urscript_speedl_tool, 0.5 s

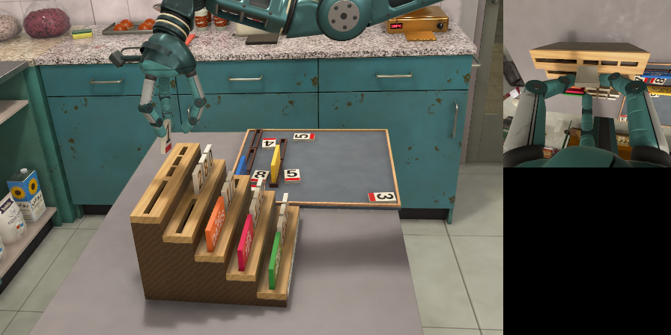R -163 380 914, -2 99 -15, 63 12 77, 35, tips 0 -28 153, 25 14 153, -19 11 151. Base. Camera 644, -3 46 89, 100 6 0

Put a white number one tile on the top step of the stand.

speedl(in_tool([0.005, 0.008, 0.063, 0.00, 0.00, 0.00]), a=5)
rq_move(220)
set_thumb([0.000, 0.000, 0.000])
set_index([0.000, 0.000, 0.000])
set_middle([0.000, 0.000, 0.000])
set_base([0.000, 0.000, 0.000])
